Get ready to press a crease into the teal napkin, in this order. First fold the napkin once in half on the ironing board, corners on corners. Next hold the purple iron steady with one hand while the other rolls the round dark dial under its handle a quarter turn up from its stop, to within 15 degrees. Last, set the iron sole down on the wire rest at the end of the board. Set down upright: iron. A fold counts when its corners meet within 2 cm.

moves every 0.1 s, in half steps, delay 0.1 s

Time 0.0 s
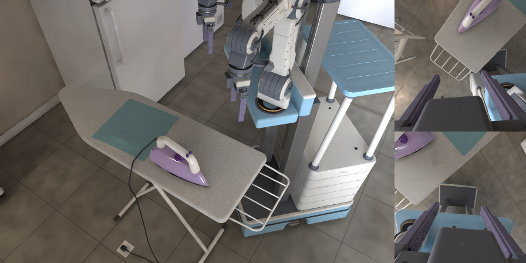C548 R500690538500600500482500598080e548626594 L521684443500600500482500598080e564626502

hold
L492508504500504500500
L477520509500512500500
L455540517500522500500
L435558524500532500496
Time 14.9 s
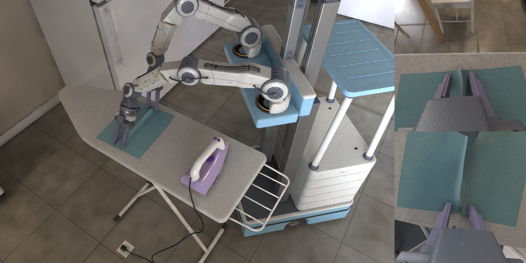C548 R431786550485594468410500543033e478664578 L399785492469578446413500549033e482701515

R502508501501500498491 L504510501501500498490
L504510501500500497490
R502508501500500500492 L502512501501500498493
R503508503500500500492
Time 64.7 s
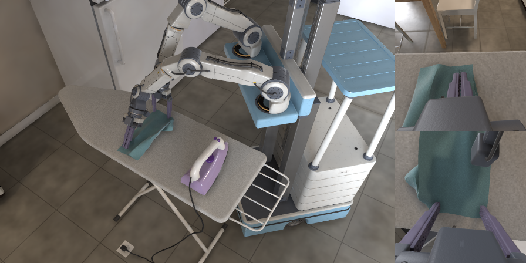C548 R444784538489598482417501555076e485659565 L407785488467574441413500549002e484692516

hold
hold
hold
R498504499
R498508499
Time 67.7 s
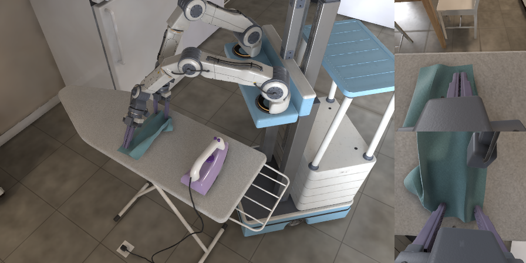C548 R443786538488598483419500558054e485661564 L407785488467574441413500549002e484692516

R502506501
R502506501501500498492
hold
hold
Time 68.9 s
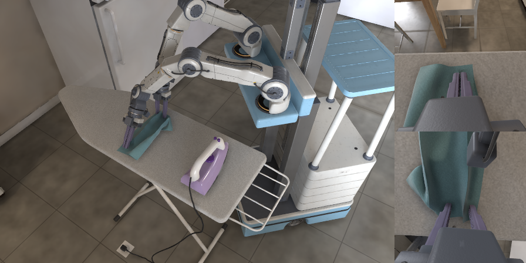C548 R443786538488598483419500558033e485661564 L407785488467574441413500549002e484692516

hold
R502508501501500498492
R502506501
hold
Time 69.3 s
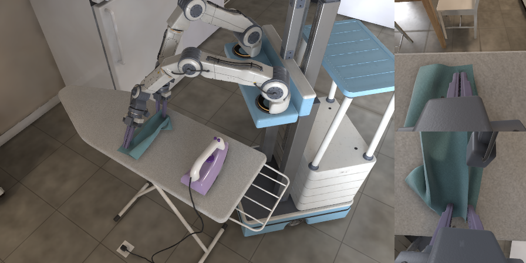C548 R443786538487598483419500558026e485661564 L407785488467574441413500549002e484692516

R502508501
R502508501500500500493
hold
R502506501500500500491
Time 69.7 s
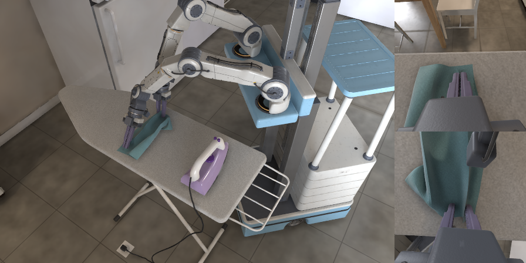C548 R443786538488598483419500558020e485661564 L407785488467574441413500549002e484692516

hold
R503508503
hold
R500500500500500500500 L500500500500500500500
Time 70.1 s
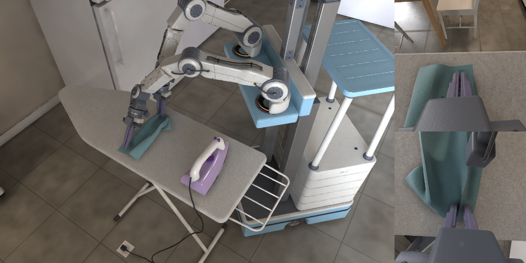C548 R443786538487598483419500558012e485661564 L407785488467574441413500549002e484692516

hold
R500500500500500500503
hold
hold
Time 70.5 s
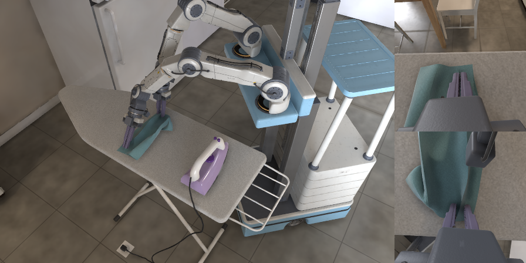C548 R442786538487598483419500558014e485661565 L407785488467574441413500549002e484691516

hold
R500500500500500500497
hold
R500502500
R500504500
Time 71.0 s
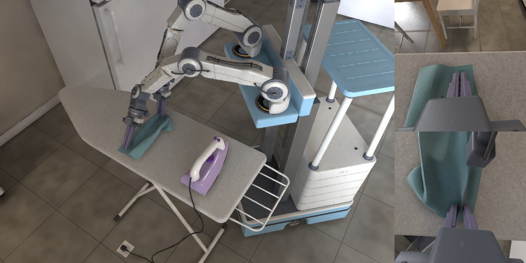C548 R442786538487598483419500558011e485661565 L407785488467574441413500549002e484691516

R500506500500500500496
R500508500
R500508500500500500503
R500506500
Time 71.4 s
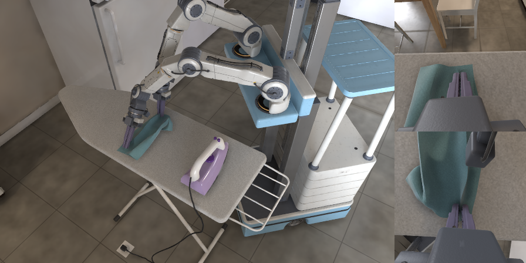C548 R442786538487598483419499558006e485661565 L407785488467574441413500549002e484691516

R500506500501500498495
hold
R503504500
R503504500500500500500
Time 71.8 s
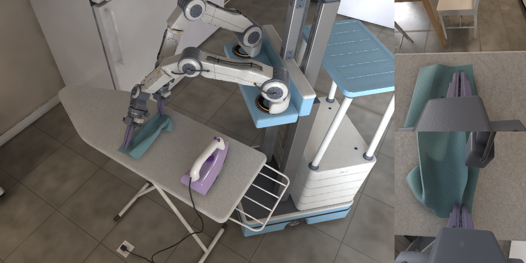C548 R442786538487598483419499558002e485661565 L407785488467574441413500549002e484691516

hold
R503506500
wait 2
R503486500500498500500 L501478498
R502464501500496500500 L503454497
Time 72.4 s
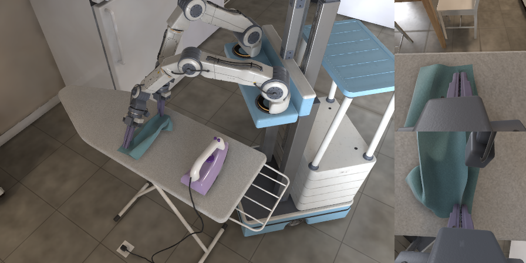C548 R442786538487598483419499558002e485661564 L407785488467574441413500549002e484691516

R500440500500494500500 L505430497
R499428502500492500500 L505422497
R499424502501492498500 L505418497
R497422503501492498500 L505414497
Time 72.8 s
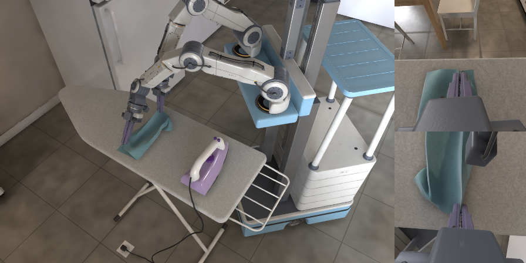C548 R442778538487598482417499556002e489655566 L407775488467574442413500549002e486683515

R496424502500492500500 L504414498
R493424505498492499500 L501414498
R490424505 L499416502
R489424507500496500500 L495416503
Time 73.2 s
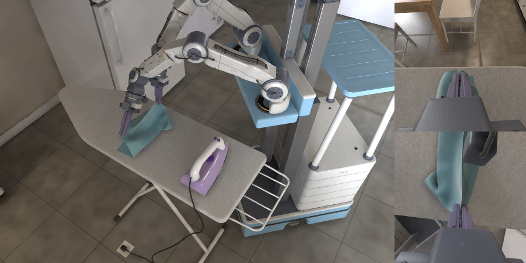C548 R442764539488598482414499552002e495648570 L408760488467574442413500549002e490673514

R486426507 L492416506
R484426510 L489416507
R480426512 L488416508
R480426512 L488416508
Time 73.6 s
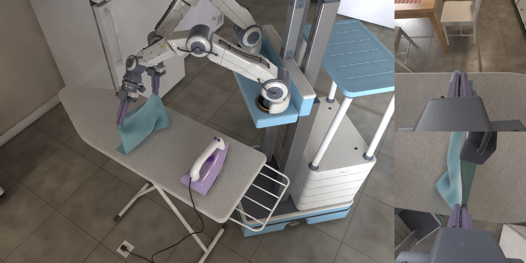C548 R439751540488598482414499550002e500643573 L407746489467574442413500549002e493667514

R480426512 L487416510
R480428512 L487416510
R480428512 L487418510
R480430512 L488420508
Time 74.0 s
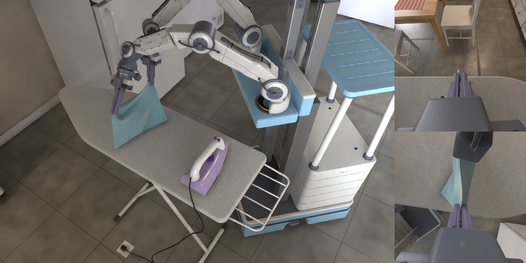C548 R436738542489598482414499550002e503640576 L405731490467574442413500549002e495664514

R484440510 L489430507
R488454508 L492446504
R492474504 L496468502
L497486500
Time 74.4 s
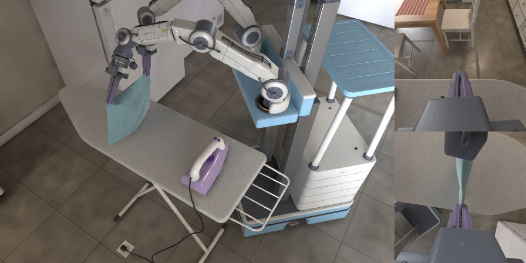C548 R433727544489598482414499550002e505638578 L403718491467574442413500549002e495663515

R500496500
hold
L500500500
hold
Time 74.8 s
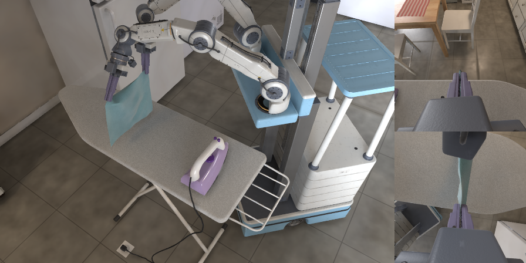C548 R432726544489598482414499550002e505638578 L402717491467574442413500549002e495664515

hold
hold
hold
hold
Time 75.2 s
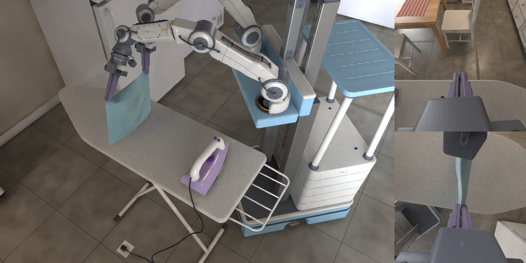C548 R432726544489598482414499550002e505638578 L402716491467574442413500549002e495663515

hold
hold
hold
R500500500
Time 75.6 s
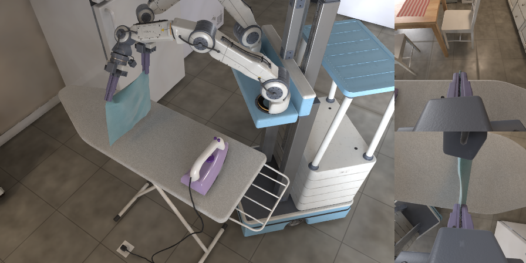C548 R432726544489598482414499550002e505638578 L402716491467574442413500549002e495663515

hold
hold
hold
hold
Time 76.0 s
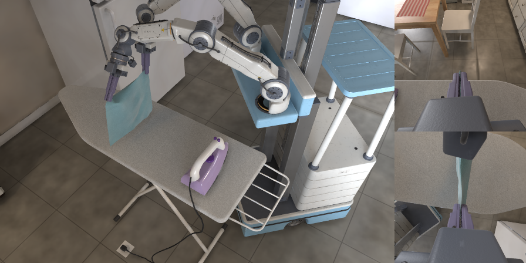C548 R432726544489598482414499550002e505638578 L402716491467574442413500549002e495663515

hold
hold
hold
hold
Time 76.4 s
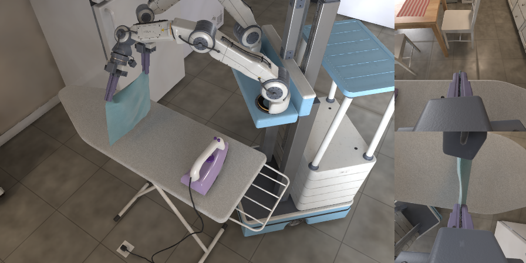C548 R432726544489598482414499550002e505638578 L402716491467574442413500549002e495663515

hold
hold
hold
hold
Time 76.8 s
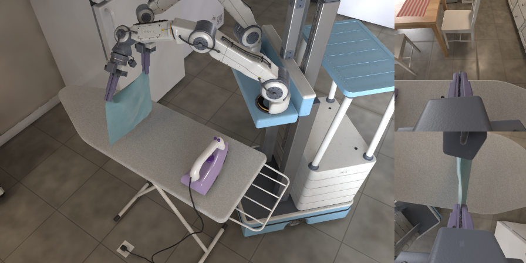C548 R432726544489598482414499550002e505638578 L402716491467574442413500549002e495663515

hold
hold
hold
R489500507 L490510505
R478502510 L479522509
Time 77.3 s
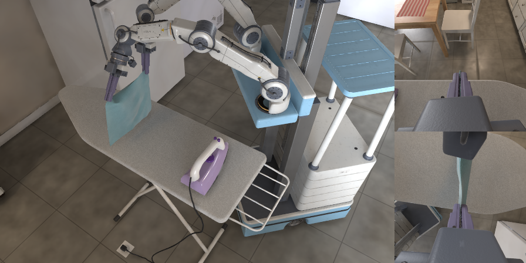C548 R432726544489598482414499550002e505638578 L402716491467574442413500549002e495663515

R471504515 L471532515
R473506514 L473532514
R484506510 L484528510
R496508502 L496524502
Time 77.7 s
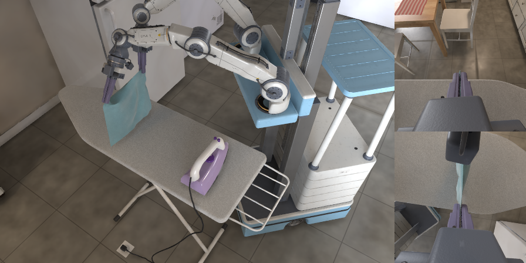C548 R428726546489598482414500550002e502640578 L398721494467574442413500549002e491671516

R515510492 L515520492
R531514482 L531516482
R546518473 L546520473
R556524468 L556524468
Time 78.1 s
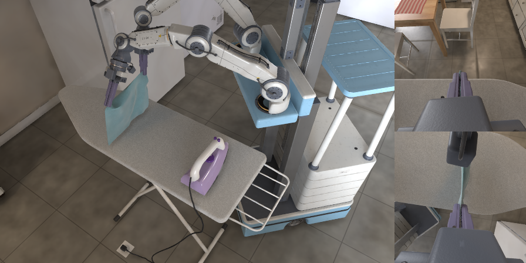C548 R431729545489598482414499550002e502640578 L401725492467574441413500549002e492669516

R561530465 L562532466
R565536463 L564536465
R565542463 L565542463
R565546463 L565546463
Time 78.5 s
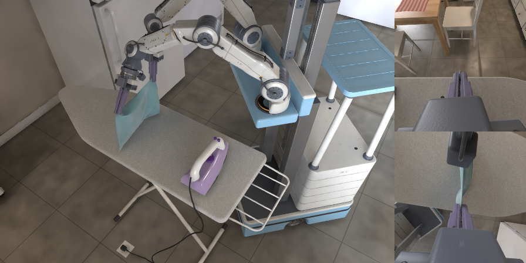C548 R441734539488598482414499550002e507637576 L411731486466574441413500549002e499658512

R565550463 L567550465
R565554463 L567554465
R567556465 L565558463
R565560463 L565560463
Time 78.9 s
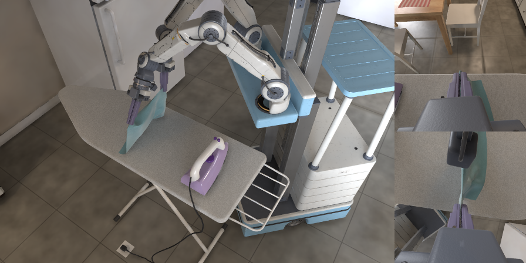C548 R452743532488598482414499550002e511636573 L423740480467574441413500549002e504652510

R564562465 L564562465
R560564467 L560564467
R553564471 L554564470
R543562477 L545564475
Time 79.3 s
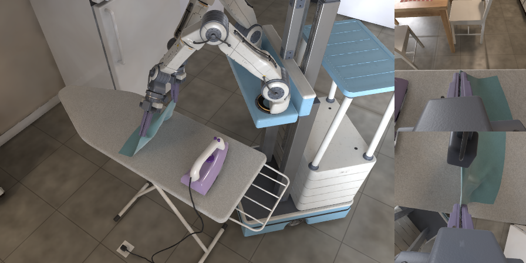C548 R463754526489598482414499550002e511638568 L433751473467574441413500549002e505650507

R524560487 L524560487
R508554496 L507556495
R499538502 L499538502
L497518503
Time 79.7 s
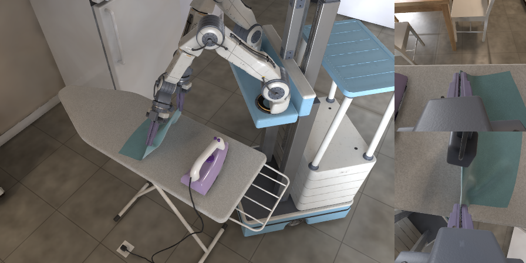C548 R467764524489598482414499550002e508641562 L437761471467574441413500549002e502654506

hold
R500500500 L500500500
hold
hold
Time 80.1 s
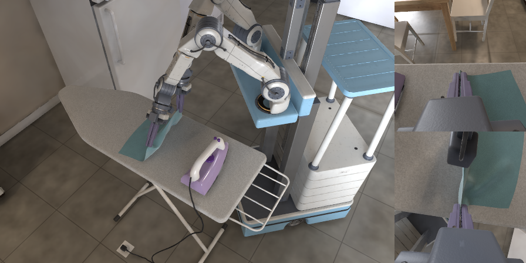C548 R467766524489598482414499550002e507643561 L437763471467574441413500549002e500655506

R500500500
hold
R493504502 L493504502
R481512504 L479512506
R467522508 L463522510
R453532512 L446530517
R446536517 L437536522
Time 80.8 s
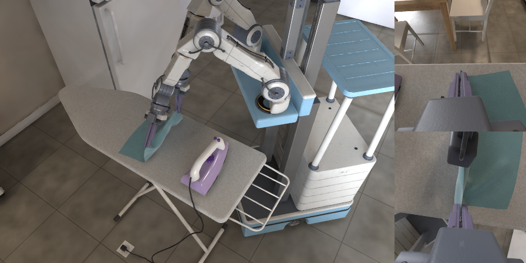C548 R465768525489598482414499550002e504644561 L434764472467574441413500549002e498658506

R441540521 L430540527
R441538523 L430542530
R442536525 L433540530
R450532525 L441536529
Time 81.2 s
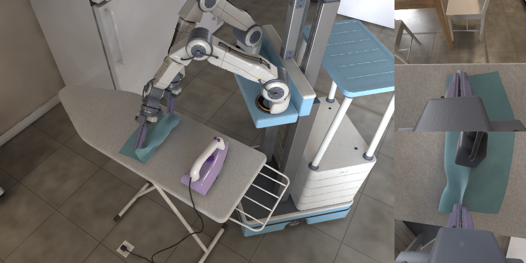C548 R455774528489598482414500550002e496651561 L423771476467574441413500549002e491668509

R458528522 L451528527
R470520517 L465520520
hold
R495504503
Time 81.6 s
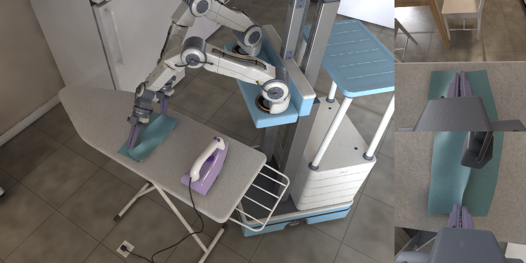C548 R447779532489598482414500550002e490656562 L414776481467574441413500549002e487678511

L499500502
L500500500
hold
hold
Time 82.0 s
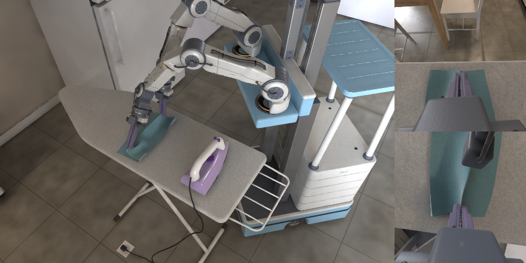C548 R446780532489598482414499550002e489656563 L413777482467574441413500549002e487679512

hold
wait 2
R489496504 L486496504498500499500
R478494505498500499500 L475492508498500496500
R472496508 L470494511
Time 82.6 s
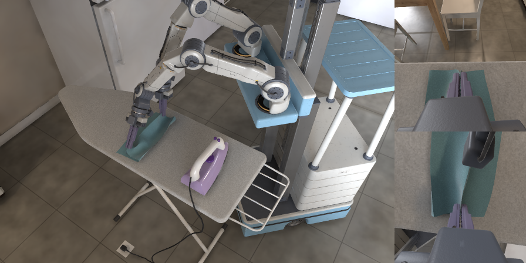C548 R445780532489598482414499550002e489656563 L412777482467574441413500549002e487680512

R479502509 L475502511
R492510504 L489512504
R504518498 L503524500
R514524493 L514528493
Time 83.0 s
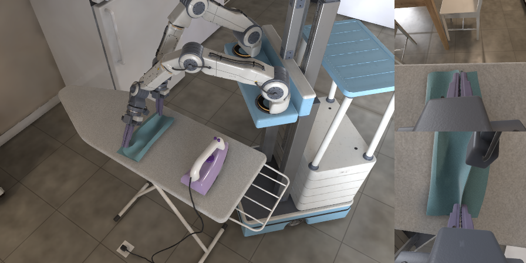C548 R442780534489598481414500550002e487658564 L408777483468574441413502549002e485684513

R519524490 L520528488
R522526490 L523526485
R522526490 L524526484
R518520491 L520522488
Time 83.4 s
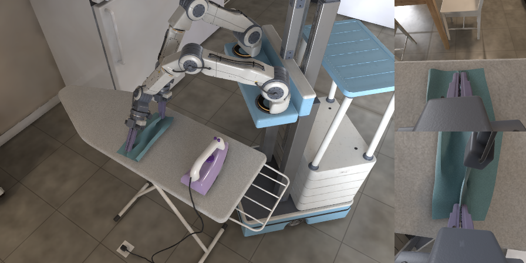C548 R445784532489598481414500550002e487659562 L411782481468574441413502549002e485685512

R514510493 L515516492
R508506496 L510510495
hold
L504504498
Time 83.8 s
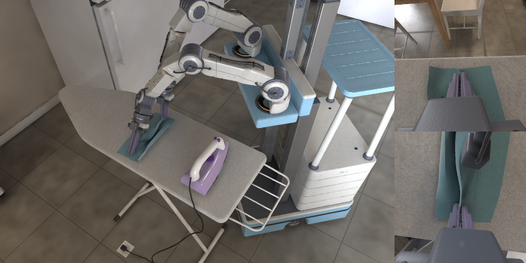C548 R447786531489598481414500550002e487660561 L414785480468574441413502549002e485685511

hold
hold
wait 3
R501502498500500497511 L499502502500500500510
R500502500 L496502502500500500508
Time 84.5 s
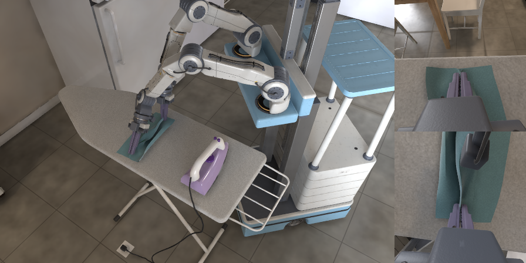C548 R447786531489598481414500550002e487660560 L414785480468574441413502549002e485685511

R497502500498500499512 L493502502500500500512
R496502502 L492502504
R496502502500500500509 L492502504500500500511
R495502503 L490502505
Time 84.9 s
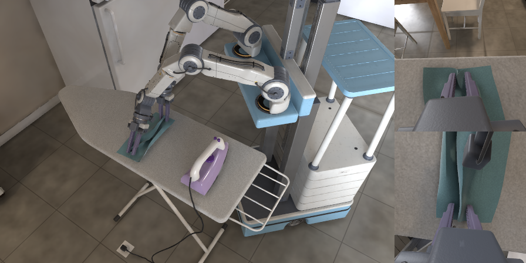C548 R447786531490598481414501550022e487660561 L413785480468574441413502549017e485685511

R495502503500500500509 L490502505500500500507
R495502503 L489502504
R495502503500500500509 L490500502501502498506
R495502503 L490502502
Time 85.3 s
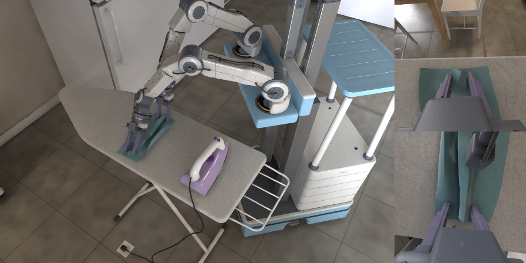C548 R446786531490598481414501550040e487661561 L412785480468574440413502549029e484687512

R495500503500500500509 L492502504500500500507
R495500503 L490502505500500500500
hold
R497502500
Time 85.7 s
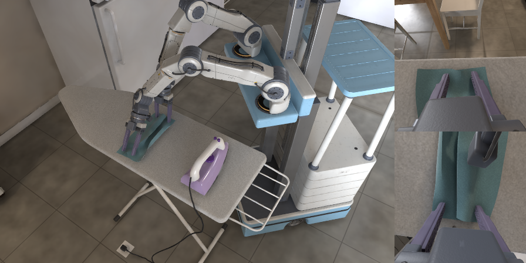C548 R446786532490598481413501550058e486661561 L411785481468574441413502549042e484688512

L497502500
hold
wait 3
R500504500502500501500 L499504502502500501500
L499506502
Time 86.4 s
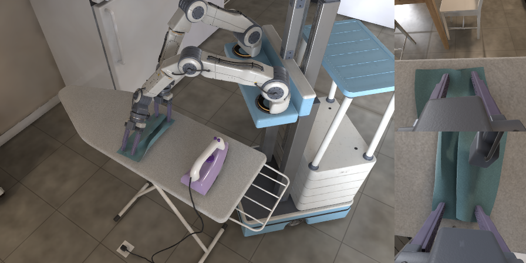C548 R445786532490598481414501550058e486661561 L410785481468574441413502549042e484688512

R500506500
R500506500499500502506 L500506500502500501506
R501506498 L501508498
R503506497502500501510 L503508497500500500506
